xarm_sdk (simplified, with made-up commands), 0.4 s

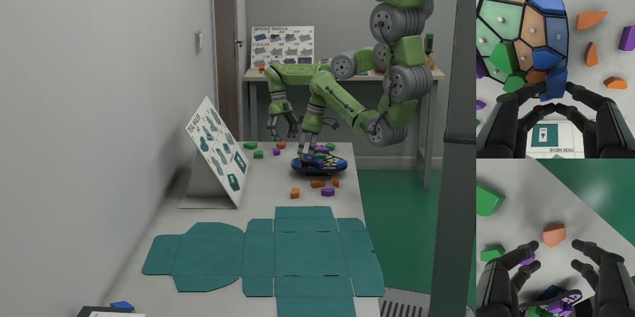R 560 -267 52, -18 14 -97, -63 -78 0, 51, tips 18 -34 147, 18 33 147, -18 33 146, -18 -33 146. L 392 26 93, 22 6 -97, -23 97 1, 25, tips 19 20 146, 18 -21 146, -18 -6 141, -18 6 141. Base. Camera -133 1894 769, 36 -87 -34, -93 -37 -3
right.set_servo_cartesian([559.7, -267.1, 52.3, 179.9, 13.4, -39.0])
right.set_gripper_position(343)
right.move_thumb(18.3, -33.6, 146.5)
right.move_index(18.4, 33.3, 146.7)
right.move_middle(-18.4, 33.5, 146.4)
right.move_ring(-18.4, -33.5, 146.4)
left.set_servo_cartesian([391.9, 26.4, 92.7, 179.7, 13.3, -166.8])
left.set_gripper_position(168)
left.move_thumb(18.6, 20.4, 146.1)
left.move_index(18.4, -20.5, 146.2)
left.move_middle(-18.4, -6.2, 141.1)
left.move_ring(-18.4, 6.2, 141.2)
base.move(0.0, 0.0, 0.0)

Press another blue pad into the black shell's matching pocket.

right.set_servo_cartesian([559.8, -266.7, 48.9, 179.9, 13.3, -39.0])
right.set_gripper_position(345)
right.move_thumb(18.3, -33.7, 146.5)
right.move_index(18.4, 33.9, 146.6)
right.move_middle(-18.4, 33.6, 146.3)
right.move_ring(-18.4, -33.6, 146.4)
left.set_servo_cartesian([391.9, 27.7, 89.8, 181.6, 13.1, -166.6])
left.set_gripper_position(69)
left.move_thumb(18.6, 5.7, 141.1)
left.move_index(18.4, 0.4, 138.2)
left.move_middle(-18.4, -1.0, 138.6)
left.move_ring(-18.4, 0.8, 138.7)
